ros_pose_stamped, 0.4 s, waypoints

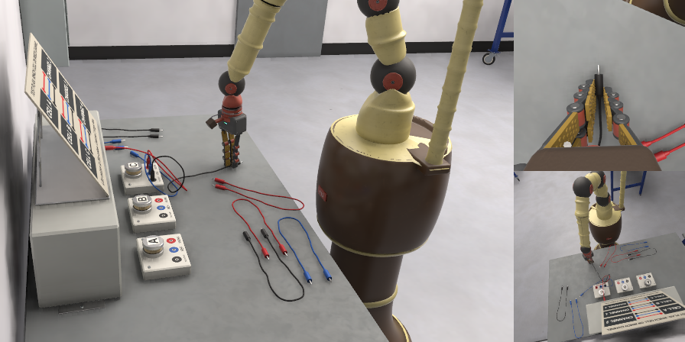R 421 -247 842, -8 -4 -100, -38 92 -1, 12. Base. Camera 929 1383 1736, -30 -83 -48, -95 30 8
pose: {position: {x: 0.4209, y: -0.2474, z: 0.8415}, orientation: {x: 0.195, y: -0.980, z: 0.012, w: 0.043}}
gripper: {position: 0.0116}
base: {forward: 0.0000, left: 0.0000, turn_left: 0.000}

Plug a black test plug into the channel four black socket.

pose: {position: {x: 0.4418, y: -0.2481, z: 0.9360}, orientation: {x: 0.393, y: -0.919, z: 0.006, w: 0.033}}
gripper: {position: 0.0000}
base: {forward: -0.0001, left: 0.0000, turn_left: 0.000}
